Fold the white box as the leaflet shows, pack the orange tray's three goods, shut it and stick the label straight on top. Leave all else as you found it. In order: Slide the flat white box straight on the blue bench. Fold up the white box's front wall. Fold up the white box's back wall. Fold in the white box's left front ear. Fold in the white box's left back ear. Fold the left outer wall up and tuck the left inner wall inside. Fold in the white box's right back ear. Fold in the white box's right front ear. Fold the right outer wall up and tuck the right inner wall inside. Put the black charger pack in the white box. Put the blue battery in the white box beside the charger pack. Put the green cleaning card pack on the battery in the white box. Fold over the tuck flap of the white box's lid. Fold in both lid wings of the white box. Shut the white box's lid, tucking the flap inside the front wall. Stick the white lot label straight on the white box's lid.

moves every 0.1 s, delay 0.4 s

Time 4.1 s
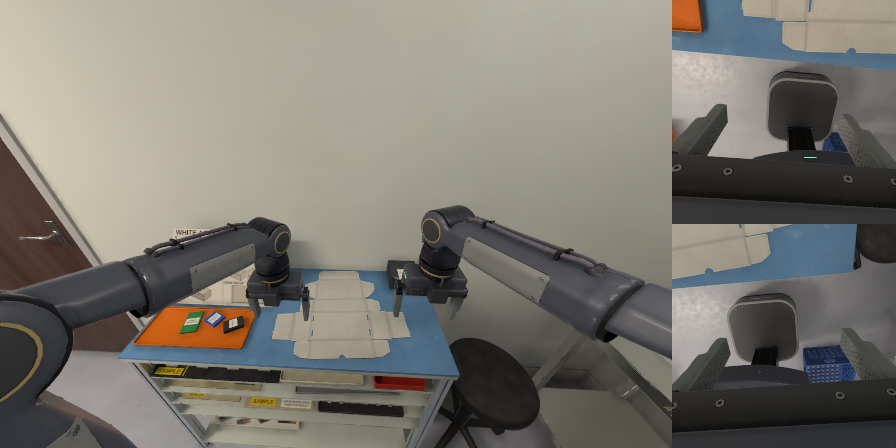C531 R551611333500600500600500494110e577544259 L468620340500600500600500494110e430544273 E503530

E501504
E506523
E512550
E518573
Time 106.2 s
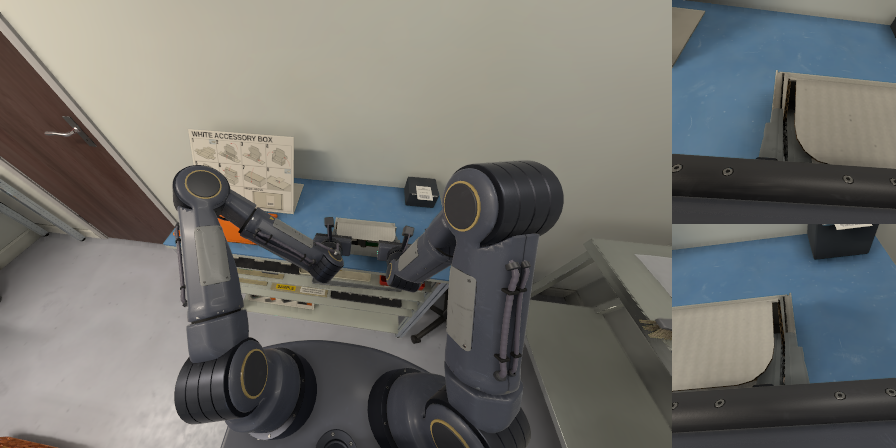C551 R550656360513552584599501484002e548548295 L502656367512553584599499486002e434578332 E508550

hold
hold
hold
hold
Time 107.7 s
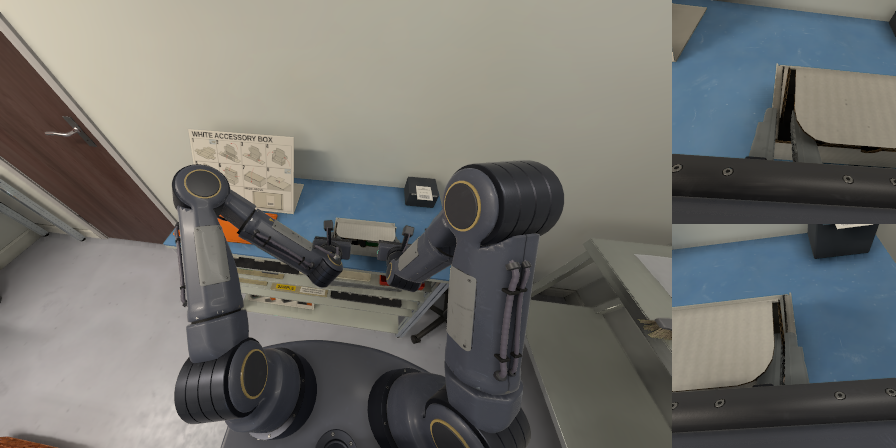C551 R550656360513553584599501484002e549548295 L501654360512554583599499486014e433575330 E508550

hold
hold
hold
L499489503496510512524
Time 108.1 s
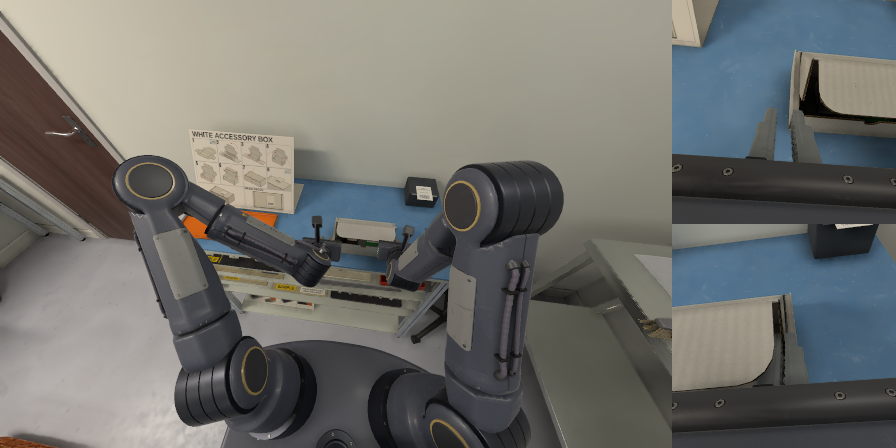C551 R550656360513553584599501484002e549548295 L494647354511564576599500486014e426564320 E508550

L498479506491521523500e502456456
L500474506490525525500e508452448
L503476506490526523500
L504480508490526522500
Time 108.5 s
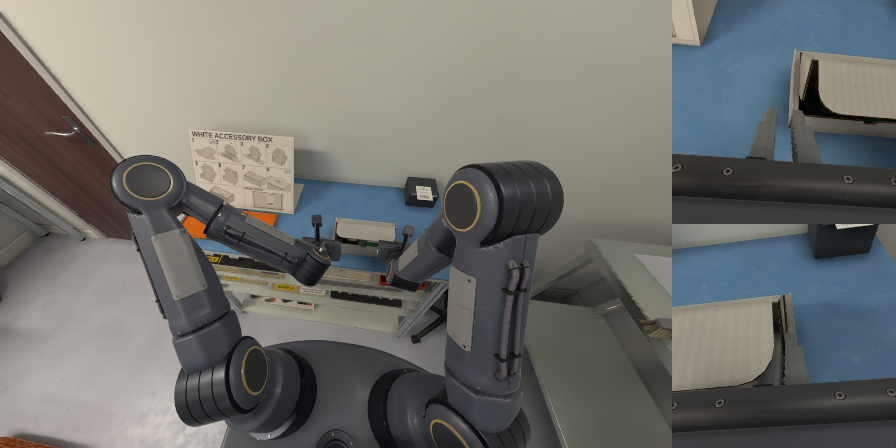C551 R550656360513553584599501484002e549548295 L494648354511565575599502485014e425564319 E508550

L504484509489527522500
L506490509488530522500
L508494508488532522500
L512497506489532519500e503518527
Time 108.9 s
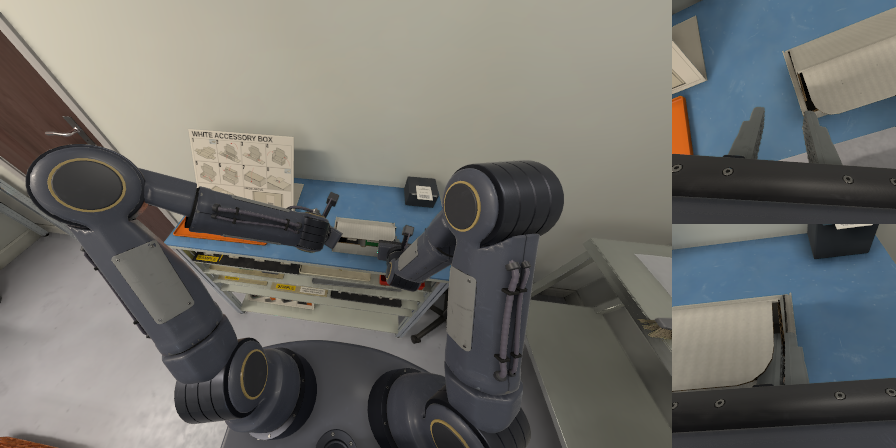C551 R550655360513553584599501484002e548548295 L494637358510578562581530449038e427548302 E508550

L517499503490530515500
L518501502490528512500
L521501502490527511500
L531502501490523509500
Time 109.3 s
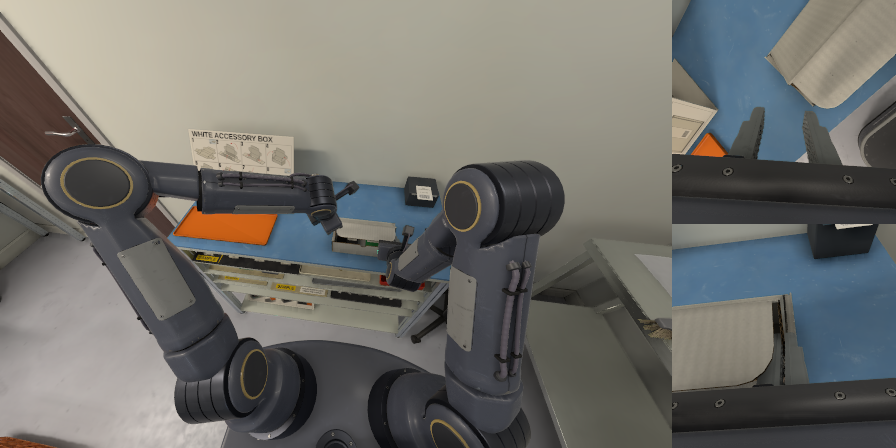C551 R550655360513553584599501484002e549548295 L497633362506590544540538417038e427550305 E508550

L541504501489516507500
L540511500490509504500e538525529
L531517500493503502500e530523523
L516518501496500501500
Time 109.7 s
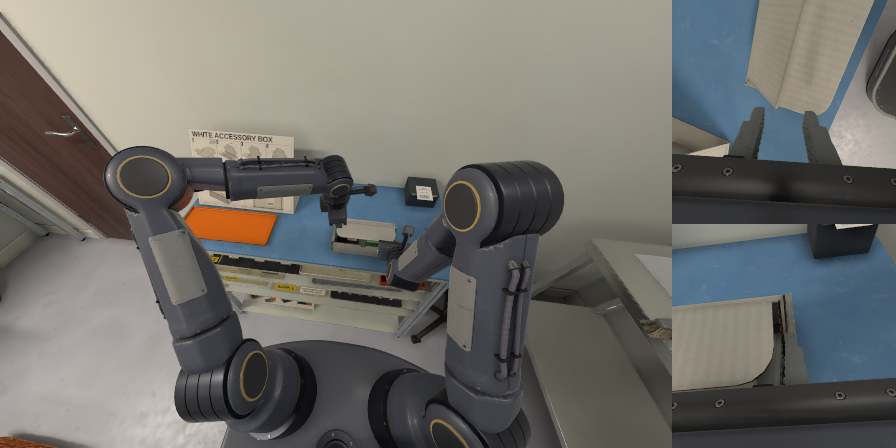C551 R550656360513553584599501484002e549548295 L508634363504597526495526404038e434560319 E508550

L506515501
L500509500
hold
hold
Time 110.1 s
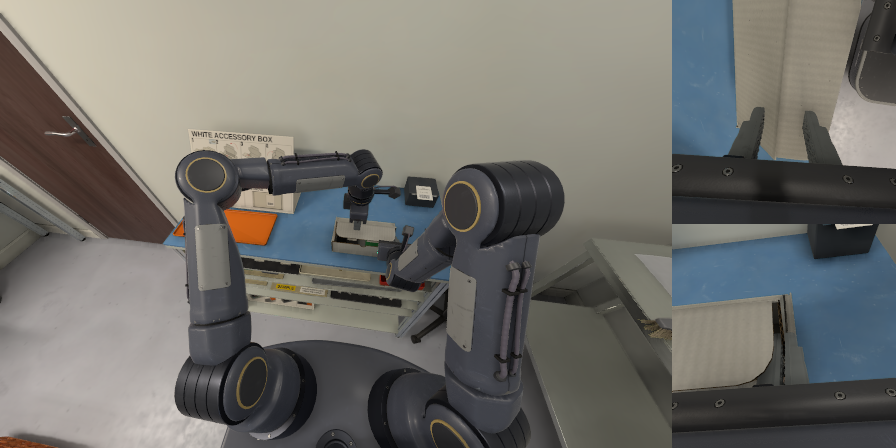C551 R550656360513553584599501484002e548548295 L520640363501599514486514402038e447569329 E508550

R500499500499500500512
hold
hold
hold
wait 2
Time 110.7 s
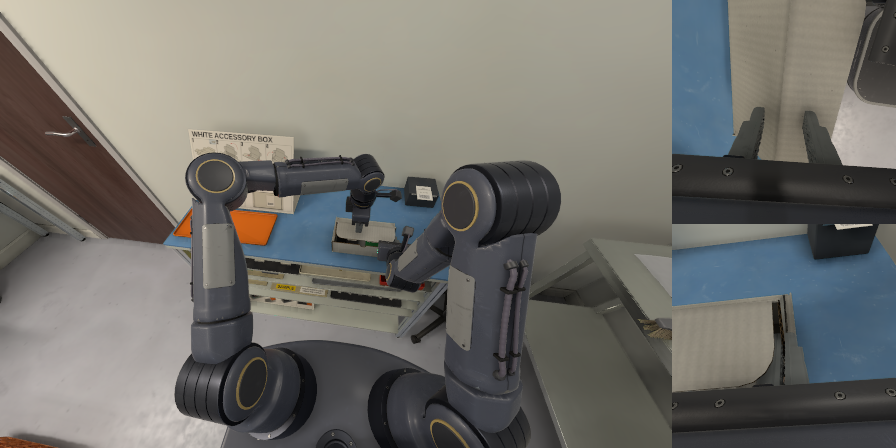C551 R550656360513552584599501484002e548548295 L521642364502599514486514402038e447569329 E508550

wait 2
R499498499
R498498498
R498497495
R497495484
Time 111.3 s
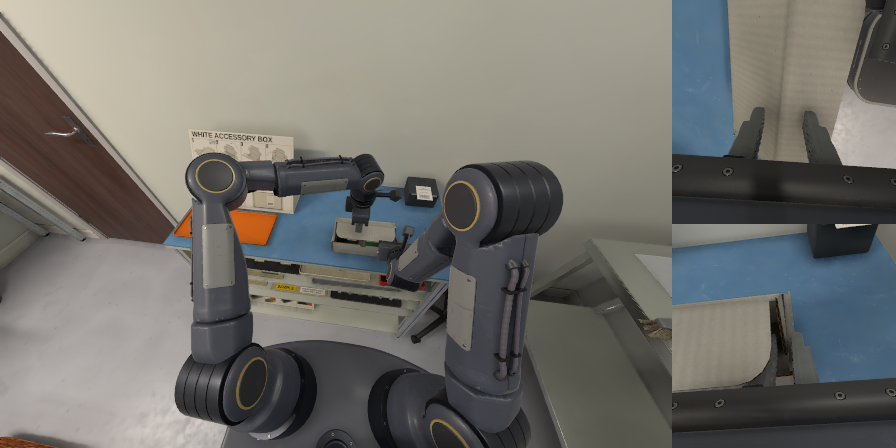C551 R550656360513553584599501484013e549548295 L520642364501599514486514402038e447569329 E508550

R499493474499500501500
R513488475491496504500e525478467
R528483485482491507500e554471447
R532482501478490509500e559478447
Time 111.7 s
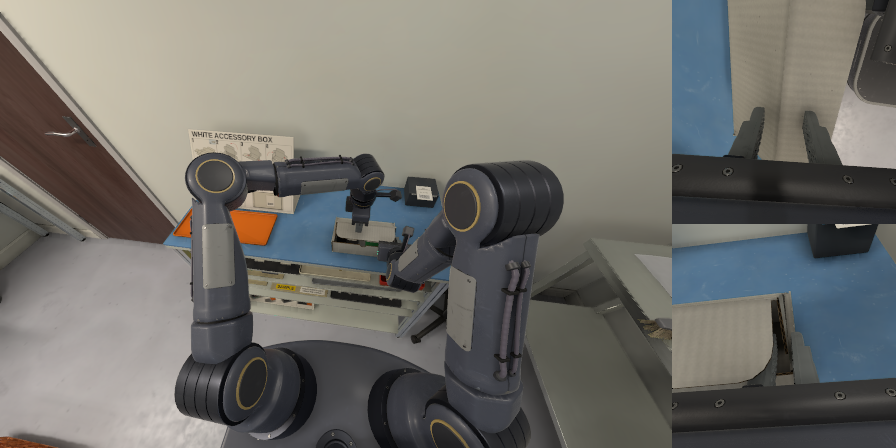C551 R550656359513553584599501484014e548548295 L520642364502599514486514402038e447569329 E508550

R525482516477492509500
R521483531476494509500 L500500500
R521483538475496509500
R516489527482497507500
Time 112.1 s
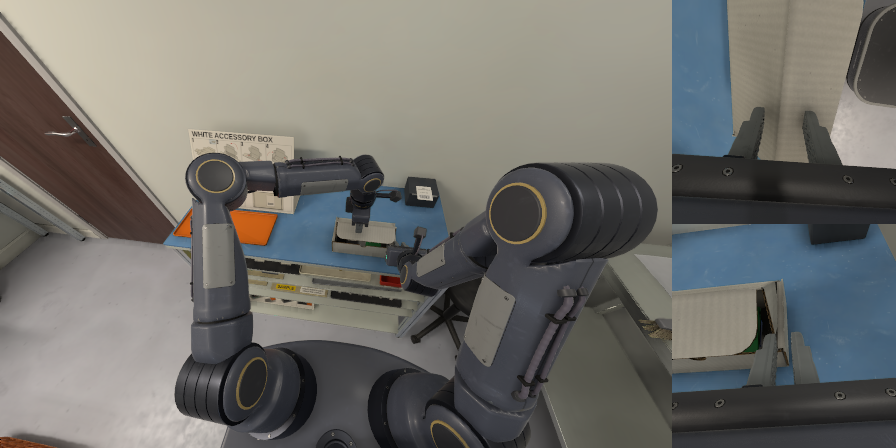C551 R556650351502566575599506491014e565538276 L520642364502599514486514402038e447570329 E508550

R505495511
R499499500
R499499498500500500500
hold
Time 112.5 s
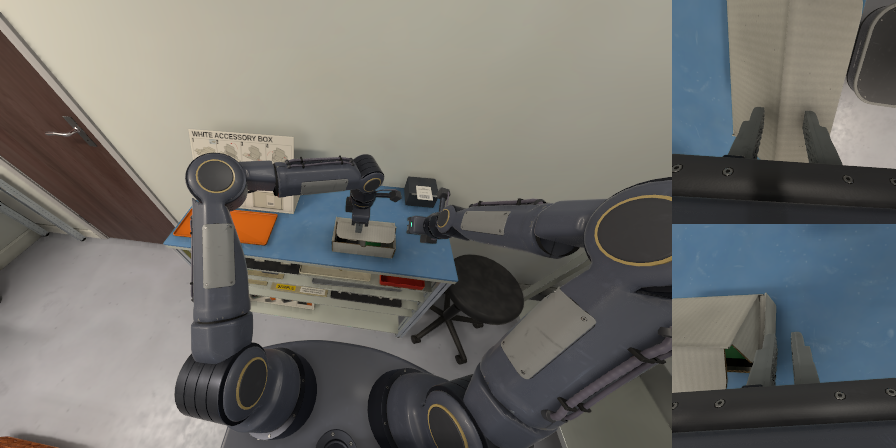C551 R566643364487586549598517495014e576541277 L520642364501599514486514402038e447569329 E508550

hold
hold
hold
R499499499
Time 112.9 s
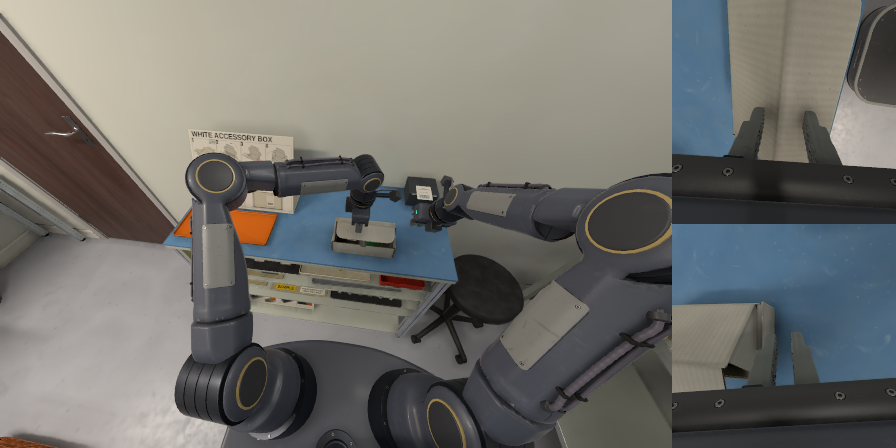C551 R567642365485588545598519496014e576541278 L520642364501599514486514402038e447569329 E508550

R498499500
hold
R499500499
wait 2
R492504518491500504540
R485509536481499508540
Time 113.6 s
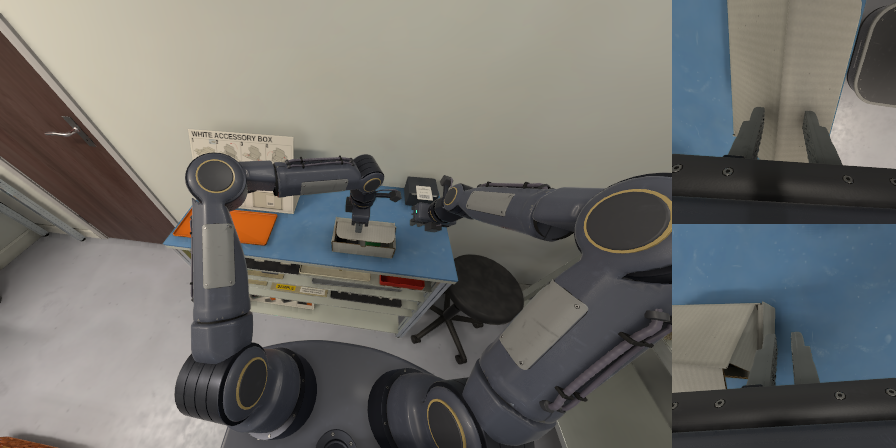C551 R566643365485588545598519496014e576541278 L520642364501599514486514402038e447569329 E508550

R480512545476499510540
R476513542478499510540
R472513537482499509540
R466515532487499507540
R456517526493499504540
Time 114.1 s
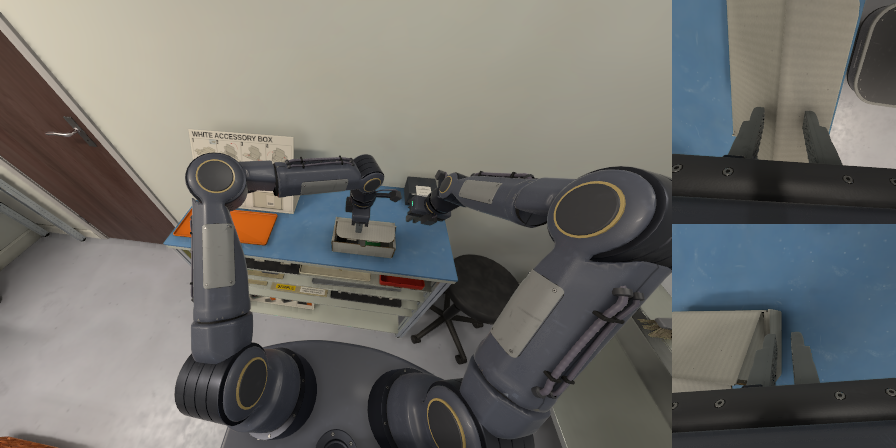C551 R563645375478593529596525492014e573551295 L520642364502599514486514402038e447569329 E508550

R450519517498500501537
R447521506
R459524497501500500500
R477528490
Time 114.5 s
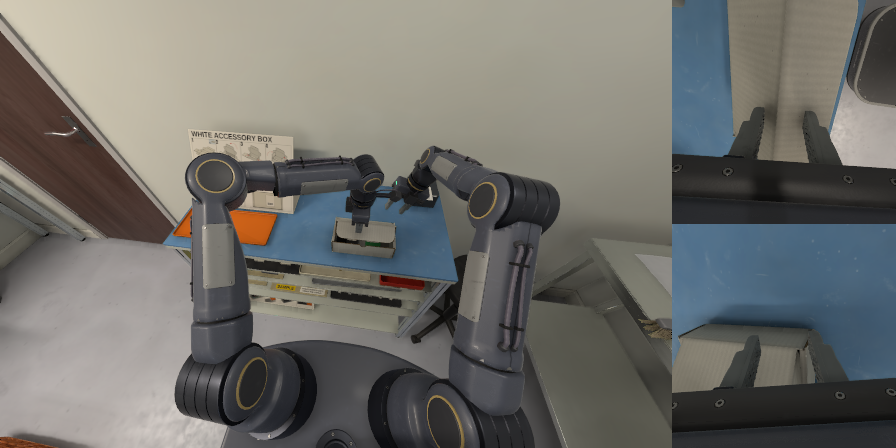C551 R552651389467594507593533487053e569567311 L520642363502599514486514402038e447569329 E508550

R493526485 L500502501507500499500
R499515482 L500507505521500498500
R499505485 L501510507531501496500
R499500491 L501510507530501496500e503485490
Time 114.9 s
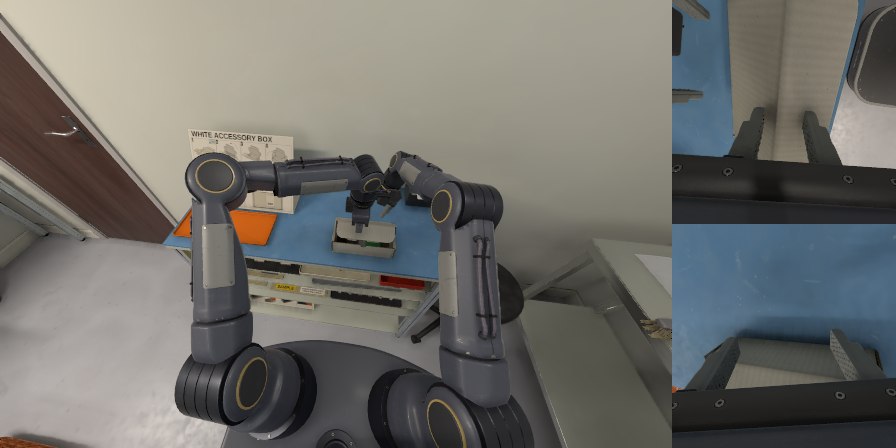C551 R533660393467594505593534486090e559575318 L521642363502599514486514402038e447569329 E508550

L501511505522501497500e506495497
L500515500
L499517497501500500500
L499517498497500500500
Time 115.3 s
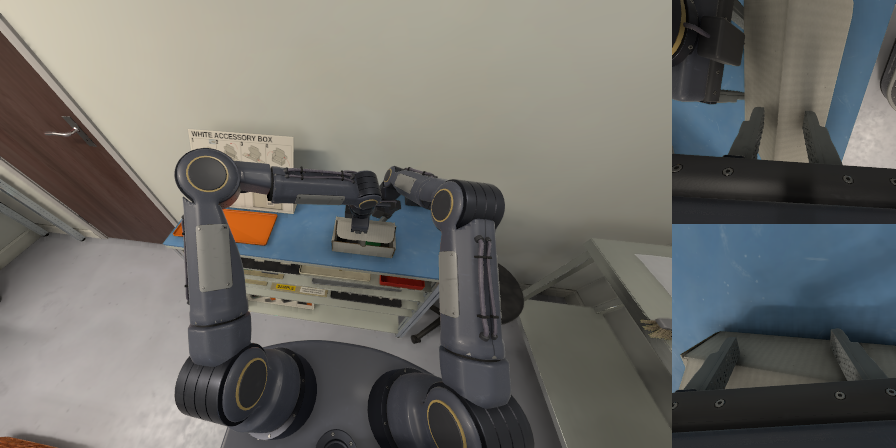C551 R530667387466594506593534486090e559573317 L521644365505592538487538408038e446564325 E508550

L499516499496499501500
L499514499494499501500
R501499501 L499512499491500501500
R505497510 L499509498488500502500
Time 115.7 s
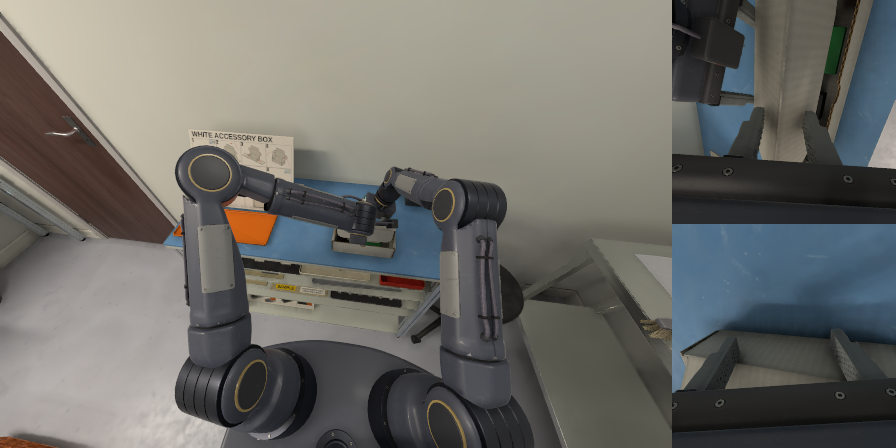C551 R530668387466594506593534486090e559573316 L521650365508584554487554417038e448563325 E508550

R518489515 L499507495484499502500
R537477511 L498506493481499502500
R550467501 L498506492479500503500
R553465490501501500500e524479484 L498506491477500504500e501525515
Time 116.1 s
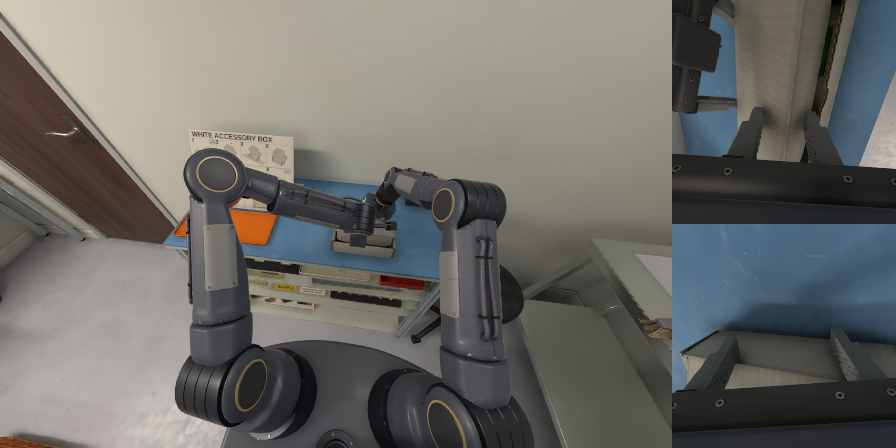C551 R530668387466594505593534486090e559573317 L521655365507588547487547413039e448566327 E508550

R547468481502504499500 L499507492478500503500
R539473476504508497500 L499507494481500502500
R535475474507512495500 L499507495485500502500
R530479475510516494500 L499506495489500501500
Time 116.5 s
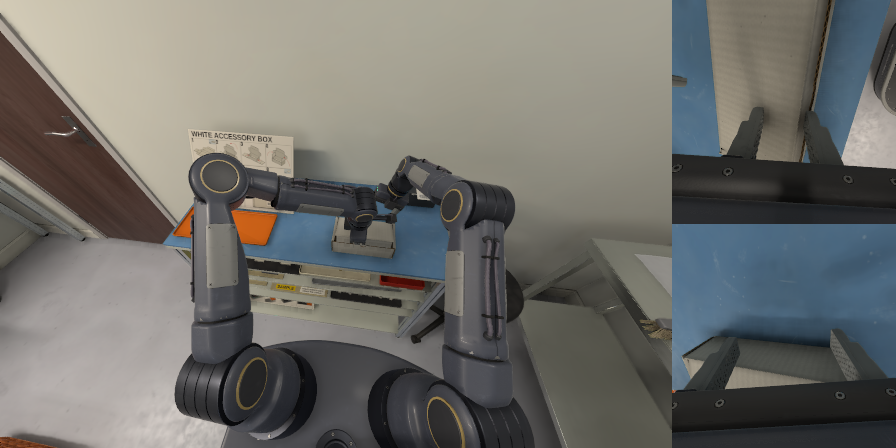C551 R543660391466594505593534486090e565573316 L520657362504597525486525404039e448570330 E508550

R527483478511518494500 L499504496493500501500
R523488481510518495500
R522493489510518499500 L500501497498500500500
R523497501513517505500
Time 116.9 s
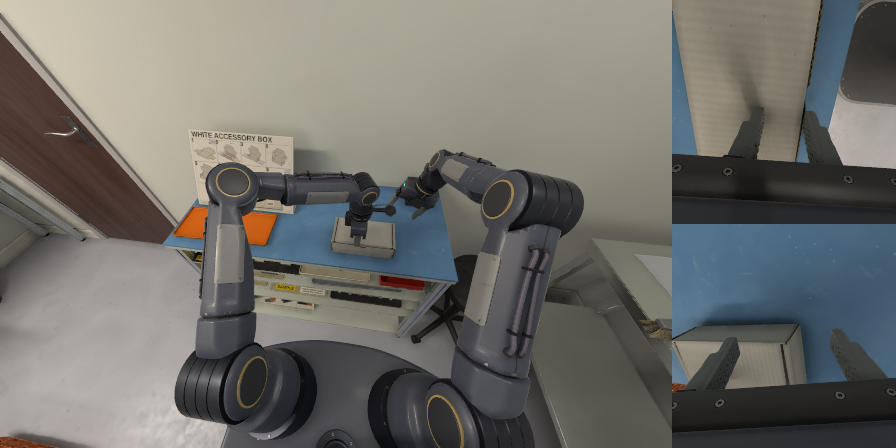C551 R563647381472595517592531477090e573554299 L520660361499600498485498401038e450580335 E508550

R527499512517517512500e528503490 L500500498
R529499521520515519500e540513495 L500499498
R530499527522514522500e550523498 L500498497
R529500531523513523500e558533500 L500495498500500500500
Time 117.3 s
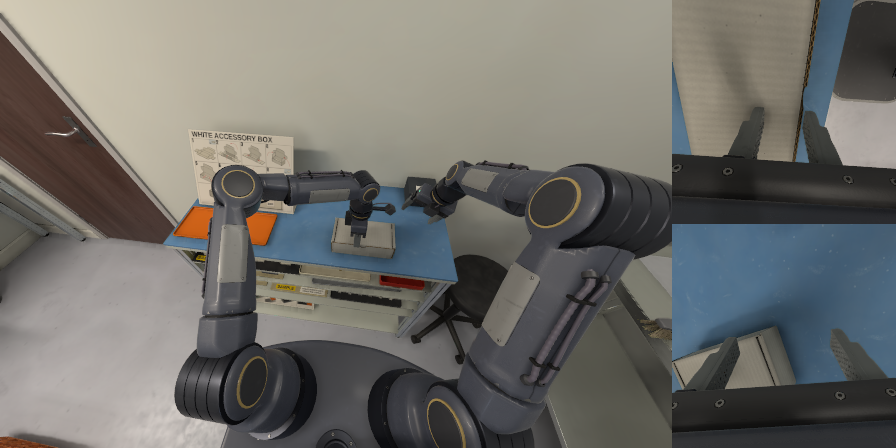C551 R571643375483592535586531460090e573547289 L520660361499600495486495401038e450581336 E508550

R525499532522511523500 L499491499502500500500
R523498531521510522500 L498488499504498500500
R517497521515507515500 L489481497509483498500
R507496508507503506500 L478474496513466496500
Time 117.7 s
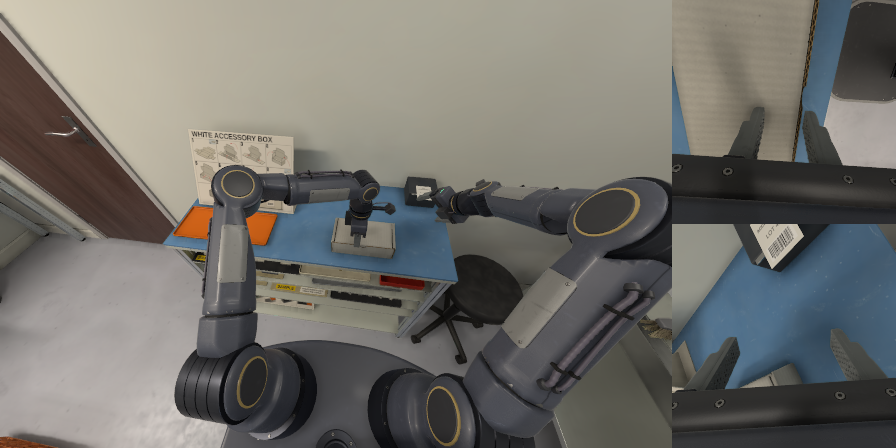C551 R585643385473570566561566456090e595554285 L520659360499600494485494401038e450580335 E508550

L467473496512454495500e472462472
L464476496508448495500e476468472
L465482498501446495500e481476475
R500500500 L467484499497445493500e482481477
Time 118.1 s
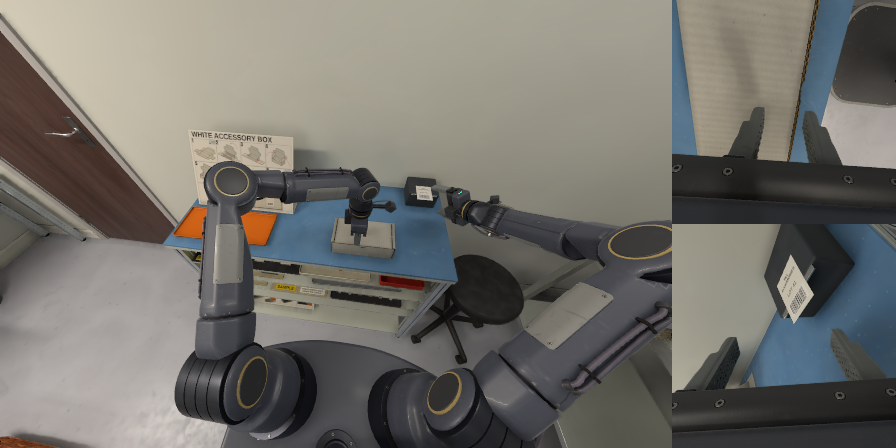C551 R593644395468546583537587467090e610568284 L518655360500600501495501400038e447575332 E508550

L473490500496454492500e484488483
L480494500496464492500e485493488
L484496500495470492500
L484497501495472492500
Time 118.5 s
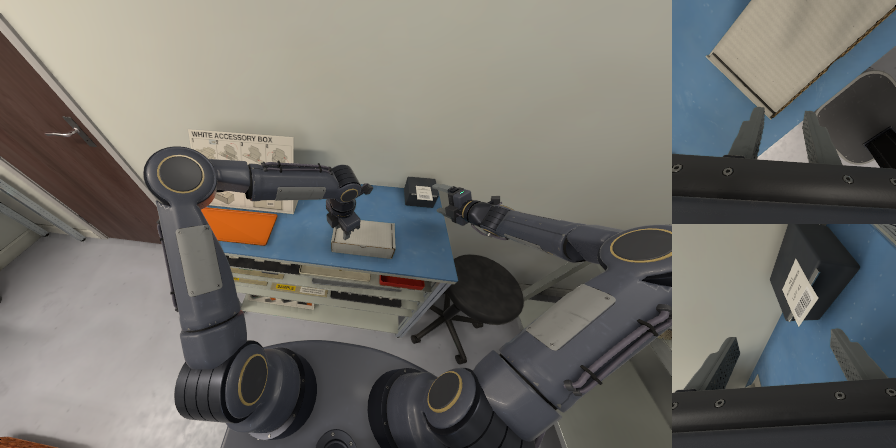C551 R593643395468544584537588469090e611569284 L503644359501599513569509429038e435559318 E508550

L489498500497482495500
L496499499499493498500
hold
hold
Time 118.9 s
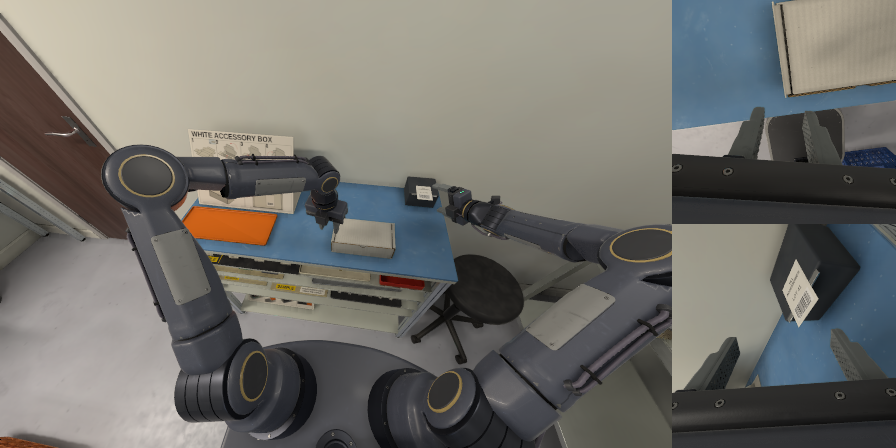C551 R593643395468544584537588469090e611568284 L496642360506599509595497469038e430556314 E508550

R501519507511502514460
R505535515521504526460
R512538517521505527460
R507524516517504519500
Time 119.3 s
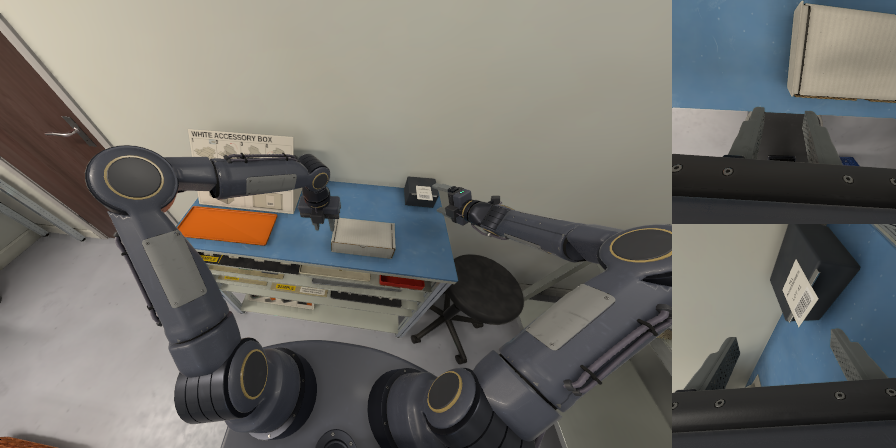C551 R593643395468544584537588469090e611568284 L493641360510599507599492485038e428555312 E508550

R500513515509502510460
R497506516503501504460
R493500517501500501460
R491500516500500500468
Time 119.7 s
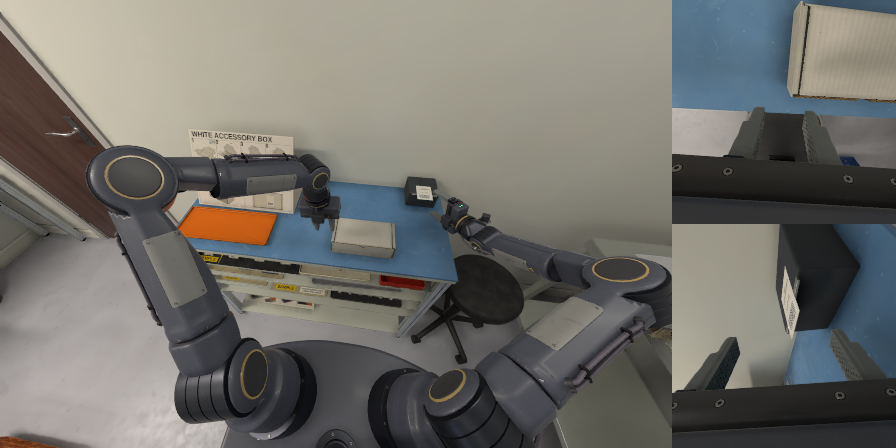C551 R595653400463516592511599487089e623595286 L493641360509599507599492485038e428555312 E508550

R493500510
L499499499
R499499499
hold
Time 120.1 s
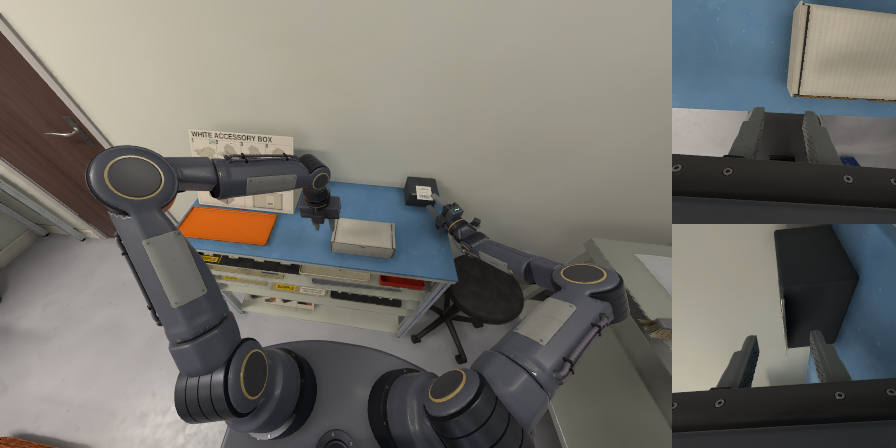C551 R595657408464505593501600496050e623606291 L493641360509599507599492485038e428555312 E508550

hold
hold
R499499499500500500492
hold
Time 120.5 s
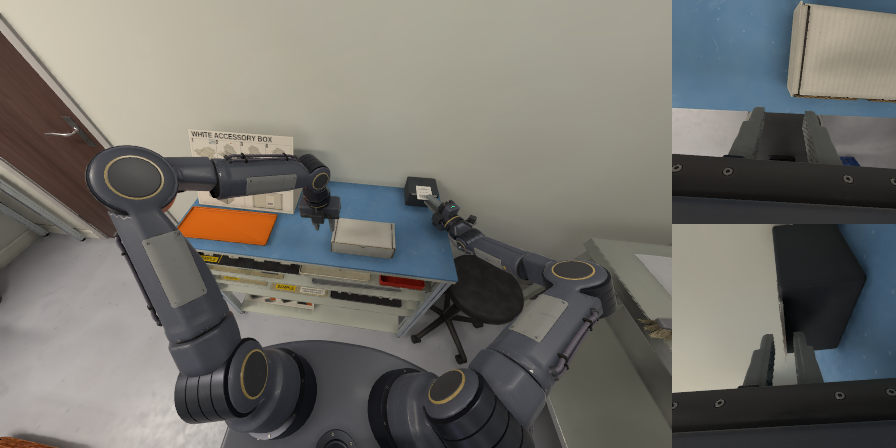C551 R593657410464505593502600495018e621607293 L493641360509599507599492485038e428555312 E508550

R499499499500500500492
hold
R500499499500500500496
hold
R499499499500500500496
R499499499
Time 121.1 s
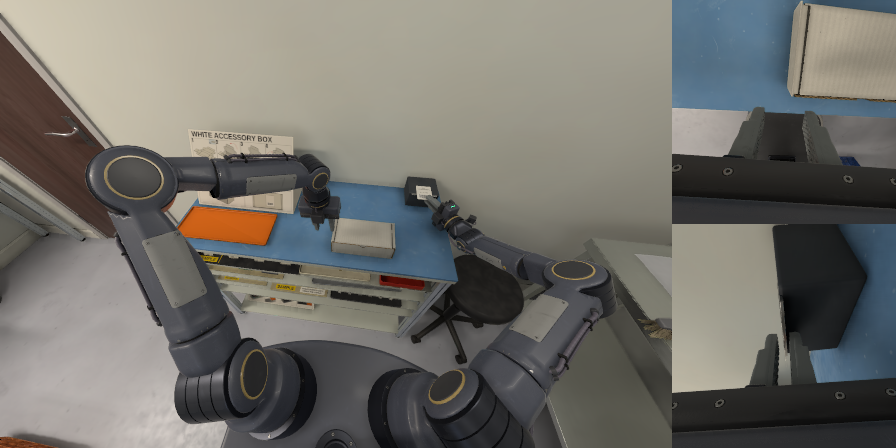C551 R593657410464505593501600495010e621607293 L493641360509599507599492485038e428555312 E508550

R499499499500500500497
hold
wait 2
R499491497 L499499499500500500491
R498483493
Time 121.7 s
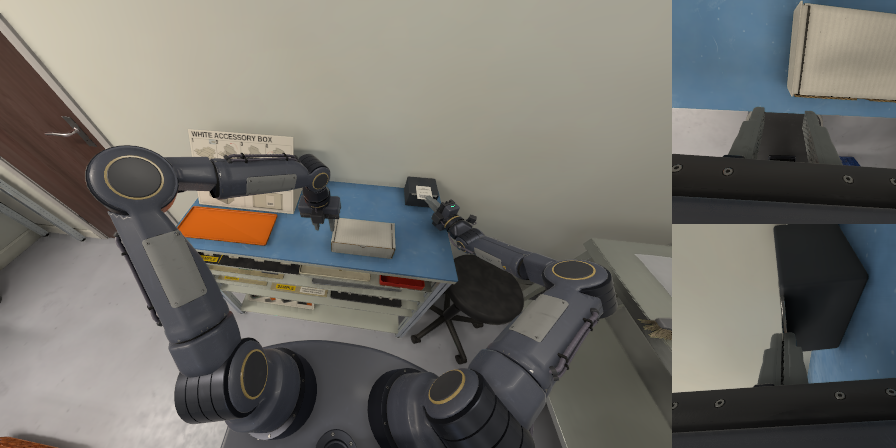C551 R593657410463505593501600495000e621607293 L493641360509599507599492485038e428555312 E508550

R493480484e505481489
R486483474e508481483
R474485458e511480476 L500500499
R463486443 L500500499500500500493
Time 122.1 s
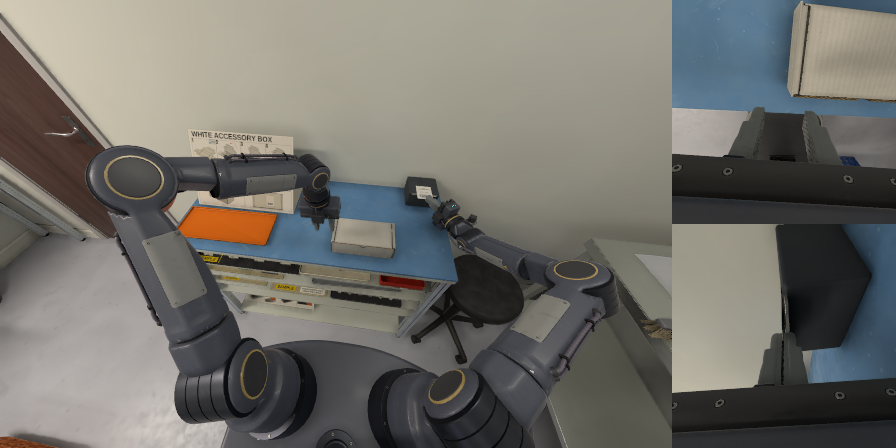C551 R593655410464505593501600495000e621606293 L493641360509599507599492485038e428555312 E508550

R455487431
R451488425
R453490427 L503500501
R456492433e500485487 L508500504
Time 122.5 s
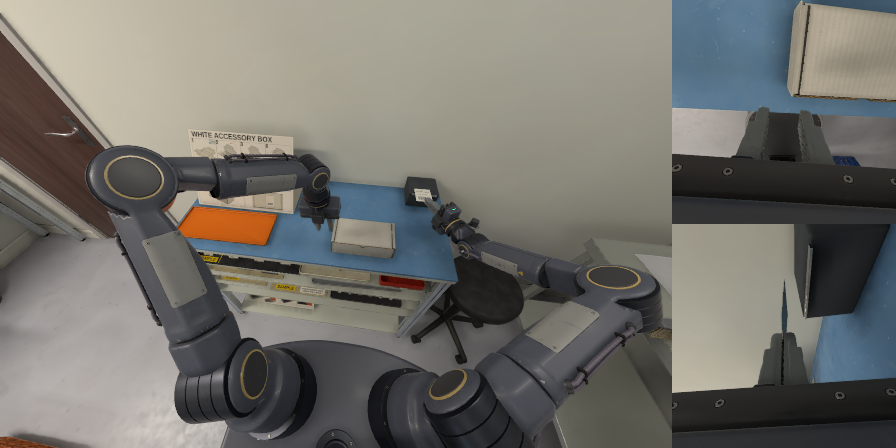C551 R585649397464505593501600495000e625598285 L493641360509599507599492485022e428555312 E508550

R465494450e500495494 L515501507499500500500
R472497465e500501501 L523501510
R474501481500499500500e497506512 L531502513498500499500
R472505494499499500500e495511522 L536502516498500499500
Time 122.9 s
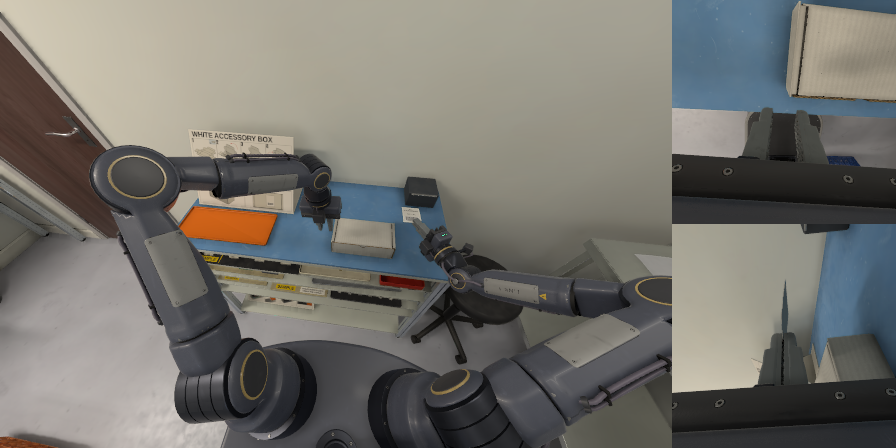C551 R566644367464506593502600495000e627587274 L494642360509599507598492485022e429556313 E508550

R465510504497500500500e490516534 L542503519497500499500
R460513510496500501500e483519543 L545503520497501500500
R456516516495500501500e476522548 L549503521497501500500
R458517519496500500500e474522545 L547503521497500500500
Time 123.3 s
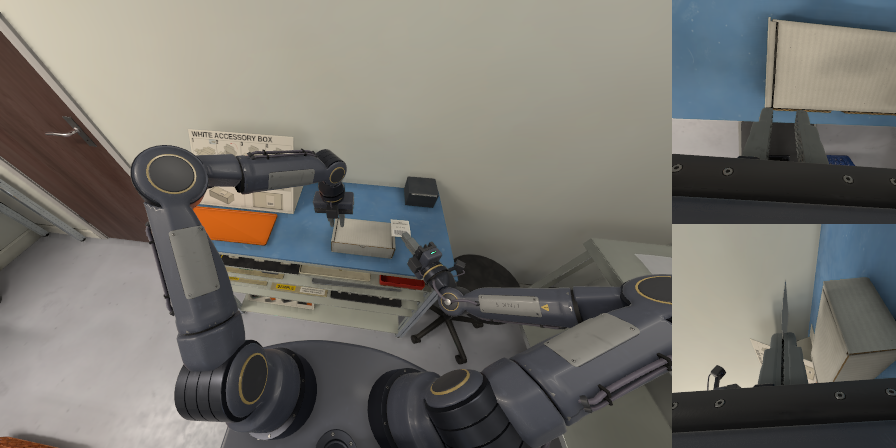C551 R552645355463506593502600494000e626588277 L507642366510599504598491485022e439562322 E508550

R472511512497500500500 L531502513
R490503503 L511500504
L500498499501500499500
hold
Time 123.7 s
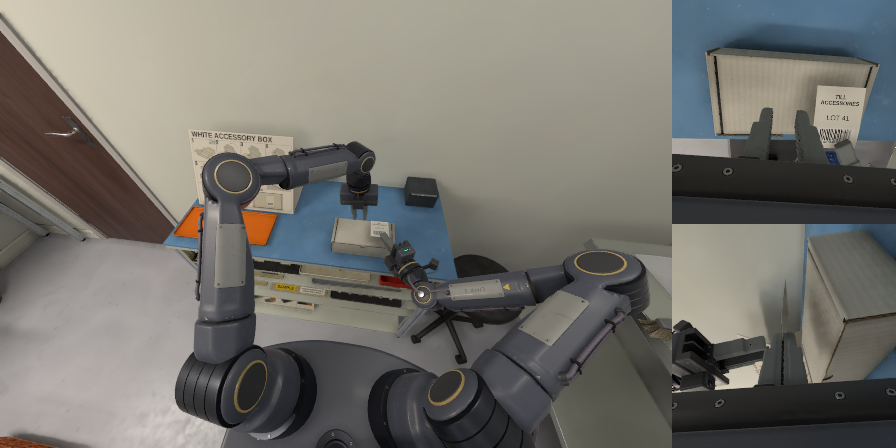C551 R535651361464512592501599488000e617597296 L527644375510600498598490485022e458573331 E508550

hold
hold
R500499500 L498499500
hold
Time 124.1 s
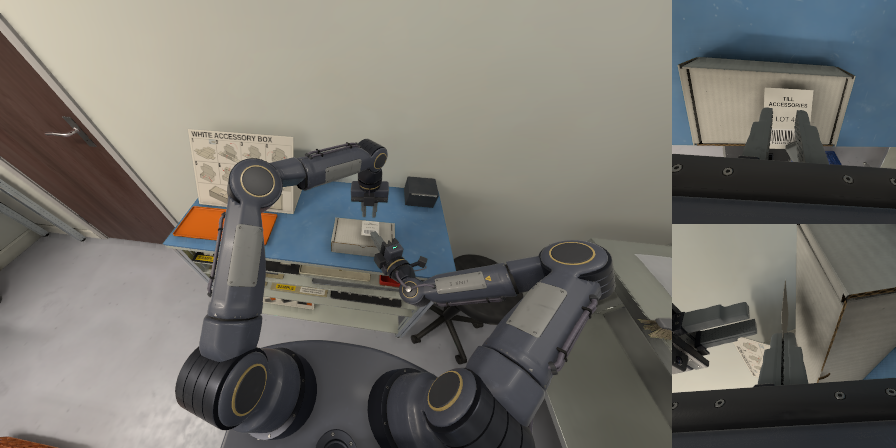C551 R533652362464513592501599487000e615597298 L530644376510599498598490485022e461574332 E508550

R500499500
hold
hold
hold
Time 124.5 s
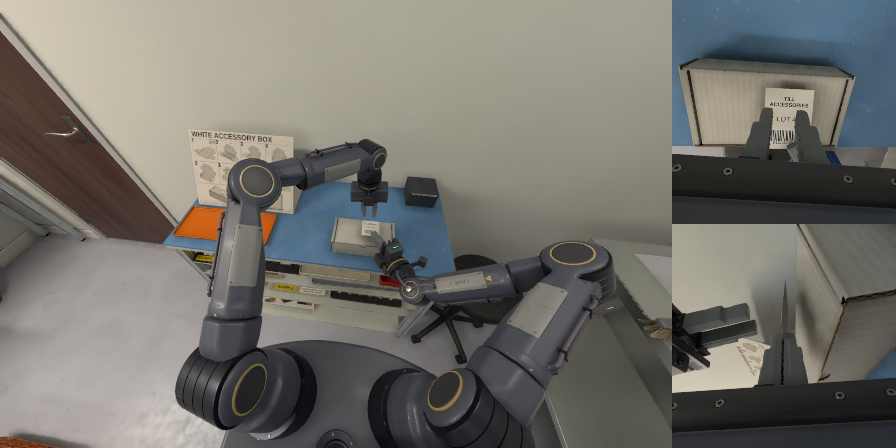C551 R533652362464513592501599487000e615597298 L530644376510599498598490485022e461574332 E508550

R499503498 L503515498501500504500
R498507498 L507530497502500508500
R499509498 L508533497501501508500
R499508497 L504524498501500505500
R499505497 L501518498
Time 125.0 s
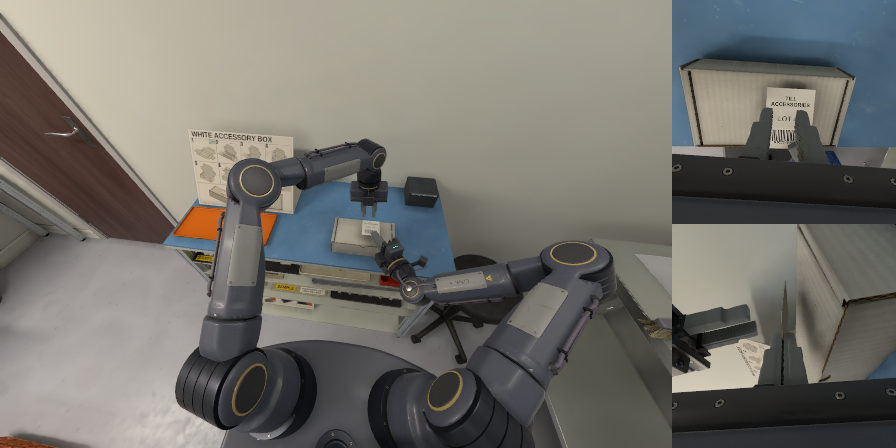C551 R533652363464513592501599487000e616597298 L530645377510600499598490485022e461574332 E508550

L500513498
L499509499
L499506500
hold
